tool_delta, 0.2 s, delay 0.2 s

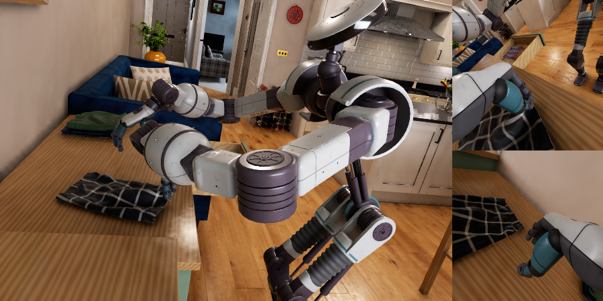R -296 507 1241, -1 100 -1, -91 -1 -42, 70, tips 21 13 153, 30 103 155, 6 103 155. L -110 558 1006, 1 100 0, -33 1 -94, 0, tips 21 -47 154, 30 -62 155, 6 -62 153. Base. Camera 1436, 5 35 93, 99 -15 0

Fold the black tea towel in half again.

R500500500500500500501t500500500i500500500m500500500 L488479496501499492500t505460482i498526487m501510494 B500500500
